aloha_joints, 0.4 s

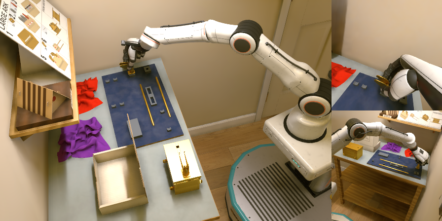R joints 52 51 60 -40 39 67, 570 -709 83, 36 -8 -93, -21 -98 0, 18, tips 21 48 176, 34 87 178, 9 87 177, -14 57 86, -30 57 78. Torso joints 459. Camera 885 507 1136, -25 -61 -76, -89 44 -6
[0.913, 0.882, 1.042, -0.692, 0.679, 1.170, 0.13, 0.021, 0.048, 0.176, 0.034, 0.087, 0.178, 0.009, 0.087, 0.177, -0.014, 0.057, 0.086, -0.030, 0.057, 0.078, 0.459]

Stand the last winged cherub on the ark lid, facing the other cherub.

[0.913, 0.869, 1.040, -0.686, 0.693, 1.153, 0.02, 0.022, 0.057, 0.174, 0.033, 0.082, 0.176, 0.009, 0.083, 0.176, -0.014, 0.059, 0.081, -0.030, 0.059, 0.074, 0.459]
